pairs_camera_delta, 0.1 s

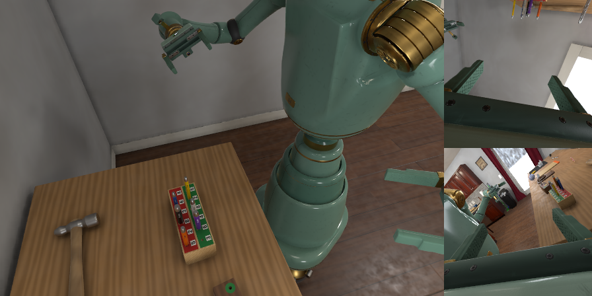R -90 -261 820, 39 68 -62, -83 55 8, 110. L 273 85 441, -95 -12 28, -29 65 -71, 110. Camera 620, -4 -71 -70

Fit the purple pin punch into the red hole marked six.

R: position x=+0 y=+0 z=+0 grip=-5 | L: position x=+0 y=+0 z=+0 grip=-40
